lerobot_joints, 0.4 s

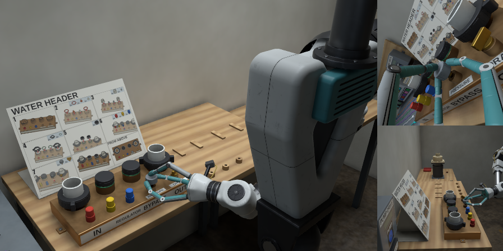R joints 29 43 -95 96 -73 -57 -55, 519 -40 93, 93 34 -14, -13 -6 -99, 24, tips 0 -11 196, 21 8 199, -21 7 199. Torso joints 501. Base. Camera -284 510 787, 67 -58 -47, -65 -76 1
{"j1.pos": 29.0, "j2.pos": 42.8, "j3.pos": -94.7, "j4.pos": 96.2, "j5.pos": -72.6, "j6.pos": -56.7, "j7.pos": -55.1, "grip.pos": 14, "thumb_x.pos": 0.0, "thumb_y.pos": -10.7, "thumb_z.pos": 196.3, "index_x.pos": 21.3, "index_y.pos": 7.5, "index_z.pos": 199.1, "middle_x.pos": -20.9, "middle_y.pos": 7.2, "middle_z.pos": 199.5, "t1.pos": 501.0, "forward.pos": 0.0, "left.pos": 0.0, "turn_left.pos": 0.0}

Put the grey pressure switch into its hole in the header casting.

{"j1.pos": 29.0, "j2.pos": 42.9, "j3.pos": -94.7, "j4.pos": 96.3, "j5.pos": -72.6, "j6.pos": -56.7, "j7.pos": -55.1, "grip.pos": 20, "thumb_x.pos": 0.0, "thumb_y.pos": -18.2, "thumb_z.pos": 197.1, "index_x.pos": 26.6, "index_y.pos": 10.9, "index_z.pos": 199.3, "middle_x.pos": -26.1, "middle_y.pos": 11.1, "middle_z.pos": 199.8, "t1.pos": 501.0, "forward.pos": -0.1, "left.pos": -0.1, "turn_left.pos": 0.0}
